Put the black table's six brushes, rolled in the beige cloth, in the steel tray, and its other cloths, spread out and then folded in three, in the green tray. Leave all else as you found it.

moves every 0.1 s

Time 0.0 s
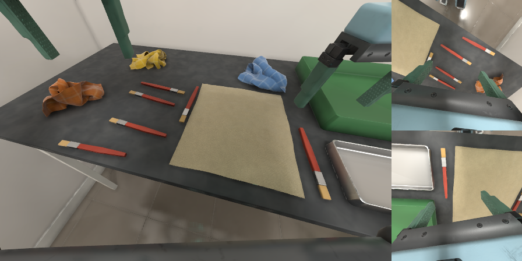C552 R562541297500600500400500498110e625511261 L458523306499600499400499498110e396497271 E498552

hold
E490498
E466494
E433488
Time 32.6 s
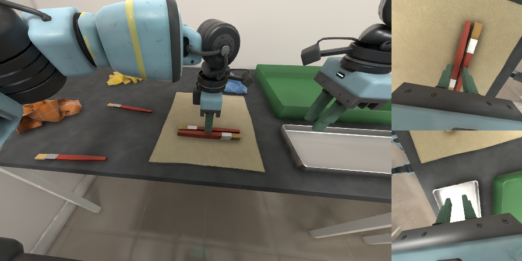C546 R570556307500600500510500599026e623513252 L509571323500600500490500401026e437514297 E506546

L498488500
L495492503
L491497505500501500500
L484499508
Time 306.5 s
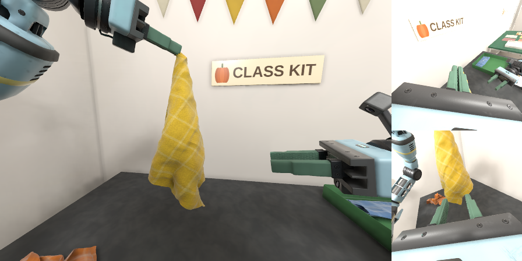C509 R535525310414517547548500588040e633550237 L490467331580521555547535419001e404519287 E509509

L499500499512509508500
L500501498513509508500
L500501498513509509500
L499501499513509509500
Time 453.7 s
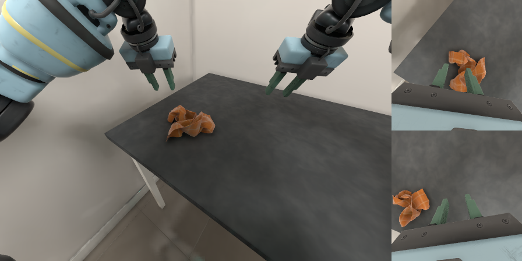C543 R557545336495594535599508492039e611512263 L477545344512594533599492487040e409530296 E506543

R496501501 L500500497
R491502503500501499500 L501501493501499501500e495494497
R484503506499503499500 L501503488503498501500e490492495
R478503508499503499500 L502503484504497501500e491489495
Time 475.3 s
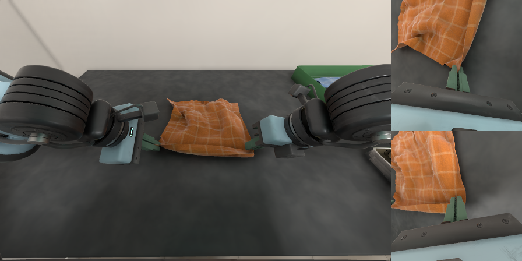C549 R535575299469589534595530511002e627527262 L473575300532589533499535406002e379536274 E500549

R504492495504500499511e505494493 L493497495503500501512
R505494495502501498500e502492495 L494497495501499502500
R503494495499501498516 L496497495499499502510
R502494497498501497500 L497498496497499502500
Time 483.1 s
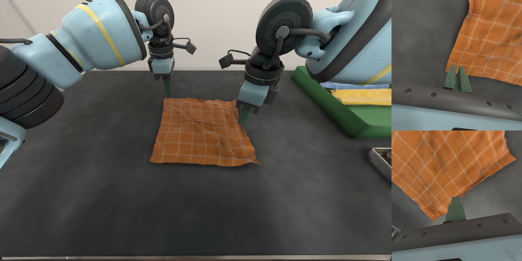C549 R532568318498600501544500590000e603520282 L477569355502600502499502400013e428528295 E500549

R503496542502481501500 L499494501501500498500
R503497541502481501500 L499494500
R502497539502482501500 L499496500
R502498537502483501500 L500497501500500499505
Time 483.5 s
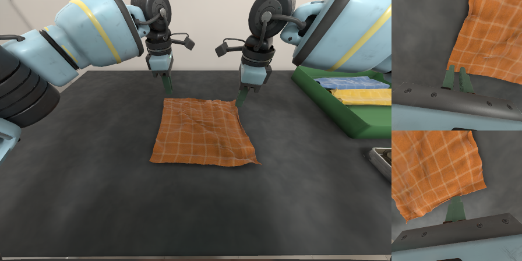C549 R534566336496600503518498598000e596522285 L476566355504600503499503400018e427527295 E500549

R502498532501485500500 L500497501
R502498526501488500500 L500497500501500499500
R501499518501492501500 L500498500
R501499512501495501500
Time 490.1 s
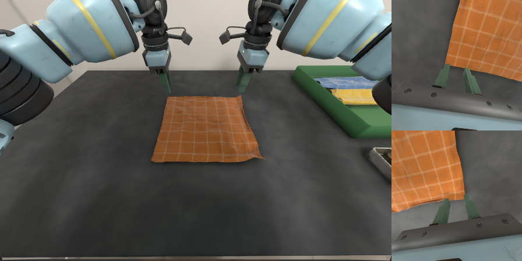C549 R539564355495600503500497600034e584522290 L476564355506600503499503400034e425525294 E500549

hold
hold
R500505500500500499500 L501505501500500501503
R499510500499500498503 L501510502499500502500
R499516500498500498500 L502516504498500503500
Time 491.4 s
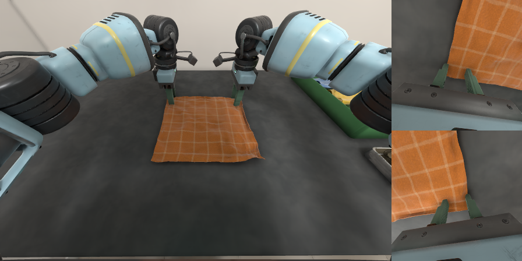C549 R538579355500600500500500600040e582529292 L477578357500600499499499400040e432532296 E500549

R500503500500500500497 L500504500499500500497
L500504500499500500496
hold
L500504500500500500503
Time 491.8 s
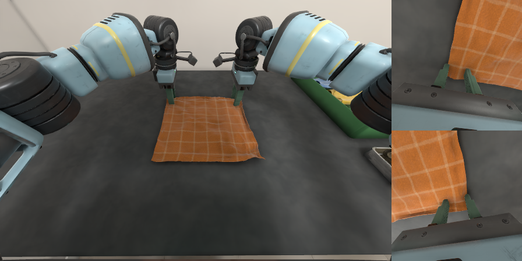C549 R538579355500600500500500600037e582529292 L477578357500600499499499400036e432532296 E500549

hold
hold
R500503500499500500496 L500504500499500500495
hold
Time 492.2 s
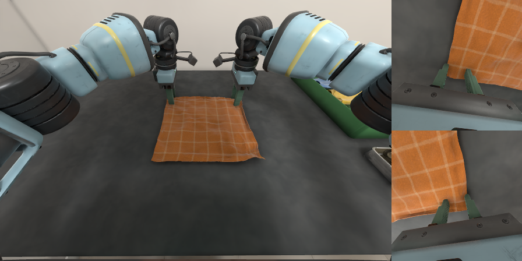C549 R538579355500600500500500600033e582529292 L477578357500600499499499400039e432532296 E500549

hold
hold
hold
hold
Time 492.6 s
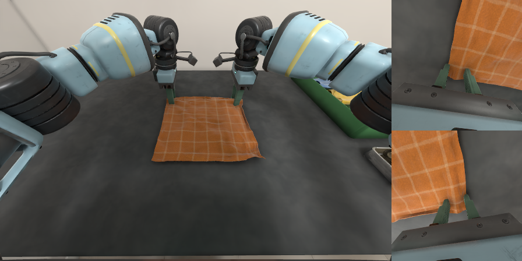C549 R538579355500600500500500600033e582529292 L477578357500600499499499400034e432532296 E500549

R500503500500500500495 L500504500499500500494
hold
R500503499499500500490 L500504499500500500495
R500503498 L500503498
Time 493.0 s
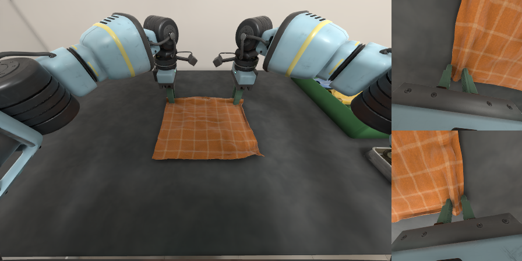C549 R538579355500600500500500600021e582529292 L477578357500600500499500400023e432532296 E500549

R500503498499500500496 L500503498499500500494
R500503497 L500503497
R500503497500500500495 L500503497500500500495
R501503497 L500503497
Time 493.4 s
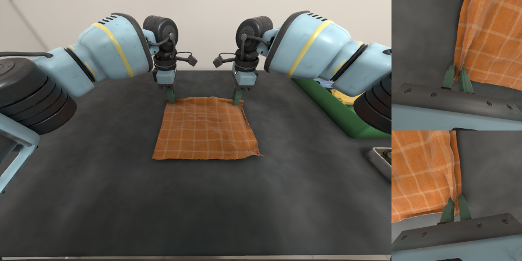C549 R538579354499600500500500600013e584529292 L477578356500600500499500400012e430532296 E500549

R501503497499500500494 L500503497499500500494
R500503496499500500494 L500503496499500500494
R500503495 L500503495
R500503496500500499495 L500503496499500500495
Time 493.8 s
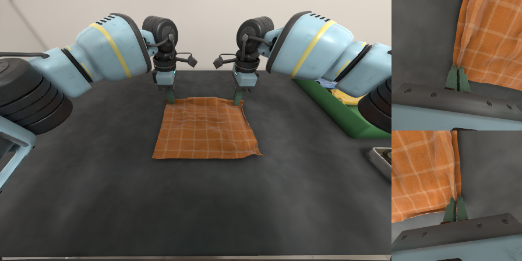C549 R538579352500600500500500600002e585529291 L477578354500600499499499400002e428532296 E500549

hold
R500503499499500500500
hold
hold
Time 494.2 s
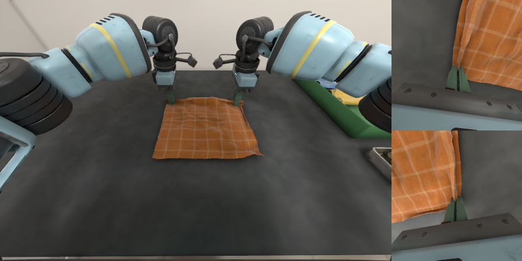C549 R538579351500600500500500600002e585529291 L477578354500600499499499400002e428532296 E500549

R501499499501500501500 L500499498501500499500
R501495498502501501500 L500495498503500498500
R500488497504501502500 L500489497505501497500
R500484495506500503500 L500485495507501497500
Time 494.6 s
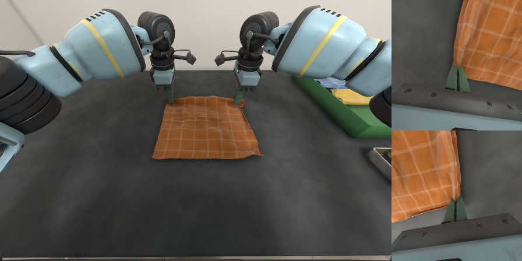C549 R538576350498600505501495600002e588528290 L477575353503600505499505400002e424531295 E500549

R501481491508501503500 L500481491508501498500
R500480487510501502500e524488488 L500480487509501498500
R499482484511501502500e525487486 L500482482511502497500e469491490
R500486481512501502500 L499486479512502497500
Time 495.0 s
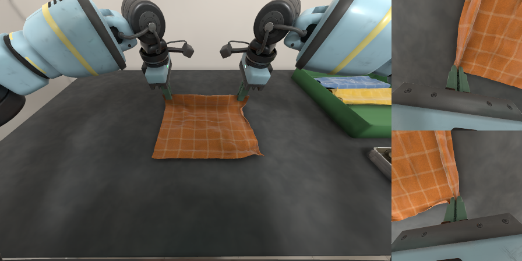C549 R538568344494598521503480598002e598523285 L477567346507598521497521402002e413527292 E500549

R500492481513500501500 L499491479513501498500
R500500481513500500500 L500499480513500499500
R500504482513500499500 L500503482513500500500
R500505482513500499500 L500505482513500500500
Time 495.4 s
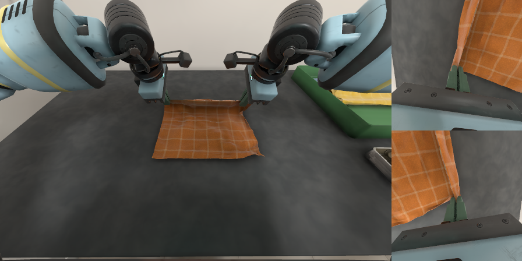C549 R538567336494591540503460592002e608522279 L476566338508591540497540408002e402526288 E500549

R500509483513500500500 L500508482513500500500
R500512484513500500500 L500512484512500500500
R500513487510500500500 L500513487510500500500
R499512490507500500500 L500511490508500500500
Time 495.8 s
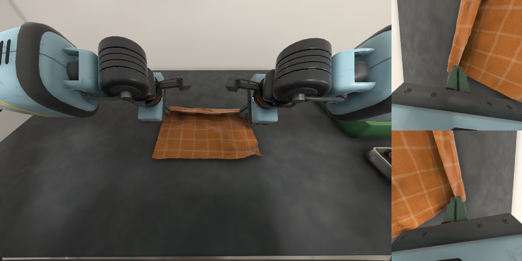C549 R537572329494583555503445583002e614525275 L476571331509583555497555417002e396529285 E500549

R500507495504500500500 L500507494
R500502499 L500503498501500500500
hold
hold
hold
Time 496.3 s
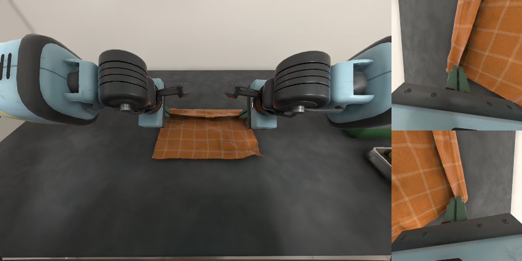C549 R537573328494582557503443582002e614526275 L476572330509582557497557418002e396530285 E500549

hold
R500498499499500500512 L500497499498500500512
R500495498497500500520 L500495499497500500520
R500494499496500500500 L500495499496500500500
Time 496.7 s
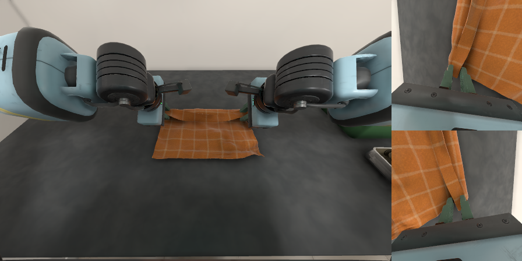C549 R537572328494584555503445584022e614525275 L476571330509584554497555416022e396529285 E500549

R500495500496500500514 L500496500496500500514
R500497500496500500500 L500496500496500500500
R500497500496500500508 L500497500496500500508
R500498500497500500500 L500497501
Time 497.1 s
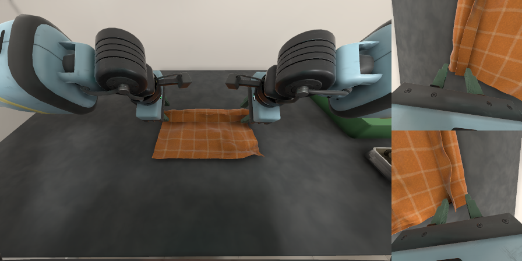C549 R537570328494587550503450587040e613524275 L476569330509587549497549413040e397528285 E500549

R500498501498500500500 L500498501498500500500
hold
hold
hold
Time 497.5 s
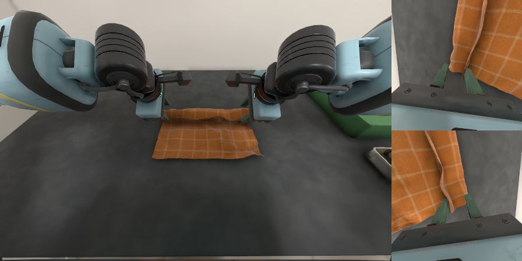C549 R537570328494587549503452587040e613524275 L476569330509587548497548412040e397528286 E500549

hold
hold
R500501499497500500504 L500501499498500500504
R500502498494500500508 L500502498495500500508
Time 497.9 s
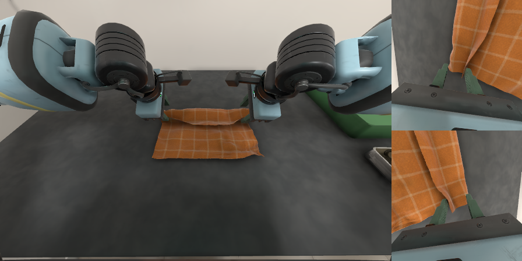C549 R537570328494589546503454589048e613524276 L476569330509588546497546411047e397528286 E500549

R500503498491500500500 L500503498491500500500
R499504497488500500504e494497503 L500504497487500500504e503501502
R499504496486500501500e493497504 L500504497486500500500e507497503
R500504495485500501500 L500504496486500501500e508500504
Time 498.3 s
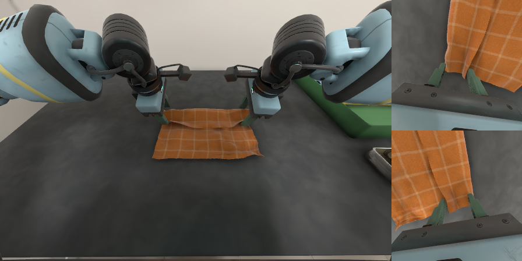C549 R537572326493596529503471596052e611523277 L476571328508595529497529404052e399528287 E500549

R500505493485500500500 L500505493485500501500e507503504
R499506491485500500500 L500506491485501500500e507504504
R499506489486500500500 L500506490486500500500e506502503
R500505488488500500497 L500506488488500501497e506502503
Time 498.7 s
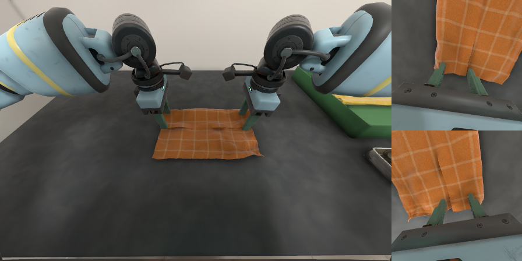C549 R537574322493600507503493600051e608524280 L476574324507599507497507400051e402529288 E500549

R500505488492500499500 L500506487492500502500e503504502
R500505488496500498500 L499505487495500503500e501503501
R500504487498500498500 L499504487
R500503486498500498500 L500503486499500501500
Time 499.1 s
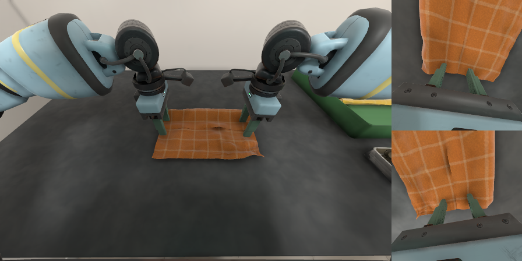C549 R537576317496600501503499600049e607525280 L476575318504600501497501400049e403530289 E500549

R500502486 L500502486499500501500
R500501487500500500497 L500500487499500501497
R500500487 L500500487500500500500
R500500487 L500500487
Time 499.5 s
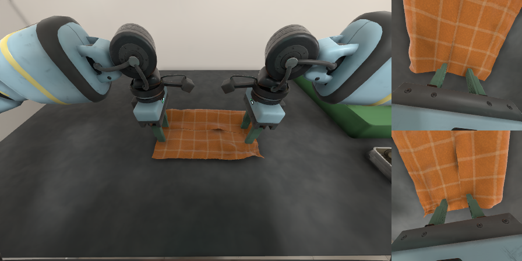C549 R537576311496600501503500600046e609525279 L476576312504600500496500400046e401530288 E500549

R499500487 L499500487
R499499487500500500497 L499499487500500500497
R500495486 L500495487
R500490486500500500496 L500490486500500500496
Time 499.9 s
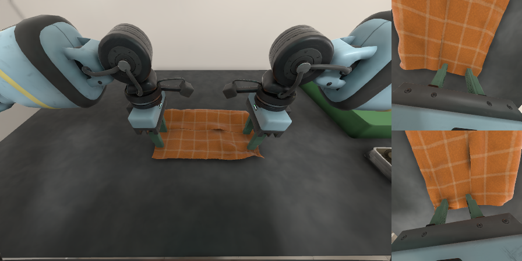C549 R537575305496600501503499600038e611524277 L475574307504600500496501400039e400529287 E500549

R500484486 L500485486499500499500
R500481487499500501496e503487494 L499481487499500499496
R500484490e502488495 L499483489500500499500
R500488492500500501500e501494497 L500487492
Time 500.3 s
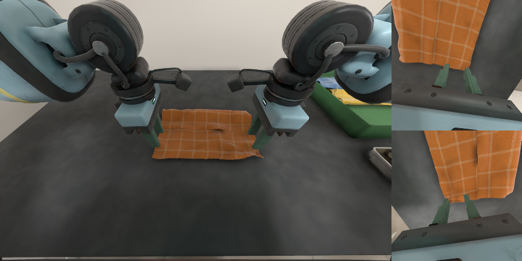C549 R537568300495600500503500600035e612520275 L475567301505600500497500400035e398526286 E500549

R500494496
R500498499
L500500500
hold
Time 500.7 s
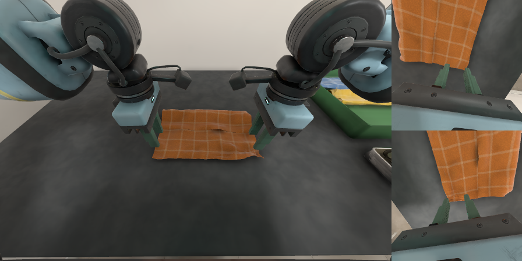C549 R537567299495600500503500600035e612520275 L475566301505600500497500400035e398525286 E500549

hold
hold
R499504499500500499500 L501504499
R499508498500500498500 L501508497500500501500
R499512497500500498500 L501513496500500503500
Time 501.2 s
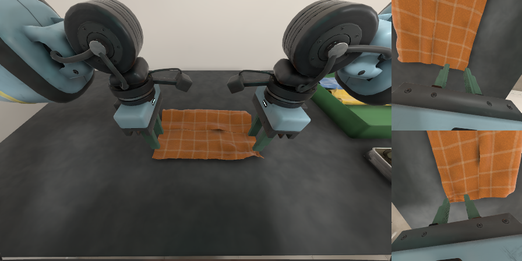C549 R536569299496600500503500600035e612520275 L475568300505600500497500400035e398526286 E500549

R499515496500500497500 L501516495500500503500
R499517496500500497500 L501517495500500503500
R499516497500500498500 L500516496
R500514498 L500514498e499503500
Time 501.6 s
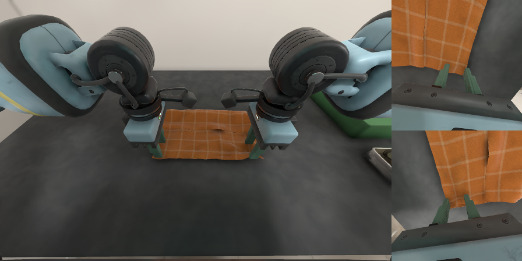C549 R536575297500600500503500600035e611523277 L476575298501600500497500400035e400529287 E500549

R500512500 L500511500
R500509500 L500508500
R500507500 L500507500
hold
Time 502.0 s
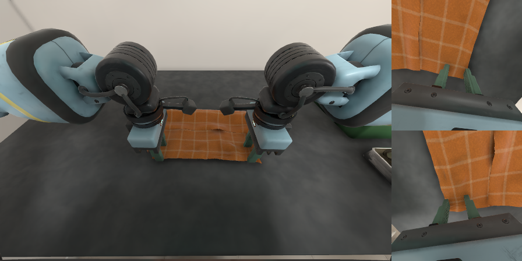C549 R536579297500600500503500600034e611525278 L476578298501600501497501400035e399530287 E500549

hold
R500504501500500500494 L500504500499500501494
hold
L500504501500500500500
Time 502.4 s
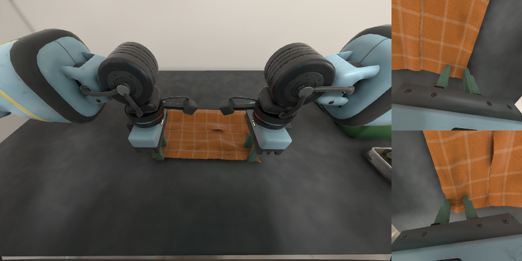C549 R536579297499600500503500600029e611525278 L476579298500600500497500400029e400530288 E500549

hold
R501504502500500500494 L500504501500500500494
L500504502
R501504503500500499494 L500504503500500500494
